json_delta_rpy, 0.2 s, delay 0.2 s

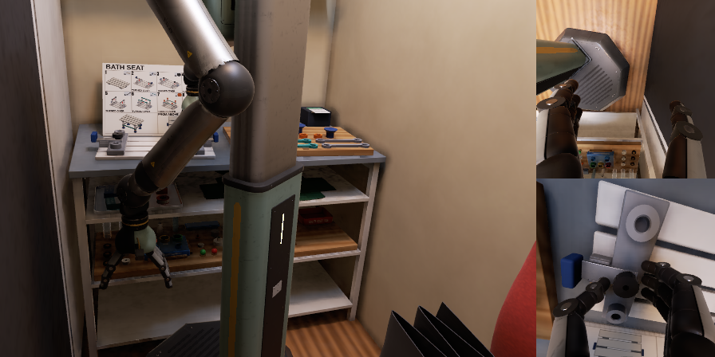R 394 -338 860, -1 -1 -100, 46 89 -1, 45, tips 0 -32 145, 23 31 146, 0 31 147, -23 30 147. L 75 251 671, 0 2 -100, 66 75 2, 126, tips 0 76 145, 23 -74 147, 0 -74 147, -23 -74 147. Base. Camera -645 889 1301, 47 -81 -35, -85 -52 6

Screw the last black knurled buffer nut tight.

{"right": {"position": {"x": 0.2, "y": 0.3, "z": -0.2}, "rotation": {"roll": 0.0, "pitch": 0.2, "yaw": 24.4}}}
